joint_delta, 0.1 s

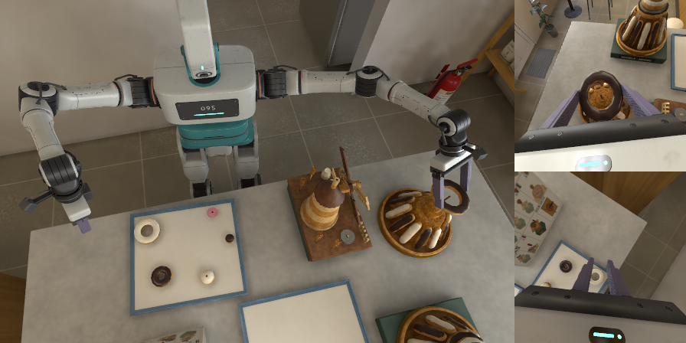R joints 141 43 -122 80 -72 101 87, 503 -364 314, 13 -22 -97, -87 -50 0, 32. L joints 137 74 -120 52 -91 74 1, 506 740 271, 51 26 -82, 44 -90 -1, 101. Torso joints 373. Base. Camera 833 80 1204, -45 6 -89, 10 99 2

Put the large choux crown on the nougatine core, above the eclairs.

R500501500500500500500500 L474533499543493466519497 B500500500
